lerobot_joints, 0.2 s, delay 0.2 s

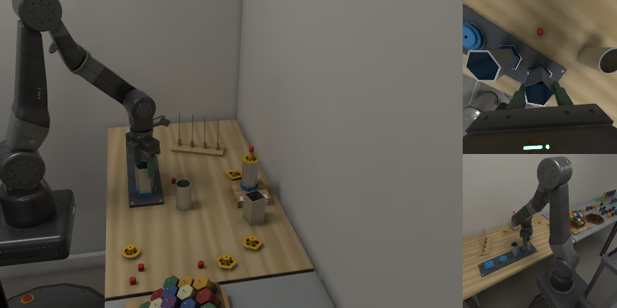R joints -20 23 111 0 46 -17, 404 57 898, 0 0 -100, 60 -80 0, 53. Torso joints 411. Base. Camera 391 -1177 1672, 20 84 -50, 98 -21 4
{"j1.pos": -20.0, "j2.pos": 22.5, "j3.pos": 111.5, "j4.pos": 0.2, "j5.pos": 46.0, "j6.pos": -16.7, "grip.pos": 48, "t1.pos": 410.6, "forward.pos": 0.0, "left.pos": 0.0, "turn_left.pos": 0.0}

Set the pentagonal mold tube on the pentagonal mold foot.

{"j1.pos": -19.9, "j2.pos": 22.0, "j3.pos": 111.2, "j4.pos": 0.5, "j5.pos": 47.2, "j6.pos": -17.0, "grip.pos": 58, "t1.pos": 409.9, "forward.pos": 0.0, "left.pos": 0.0, "turn_left.pos": 0.0}
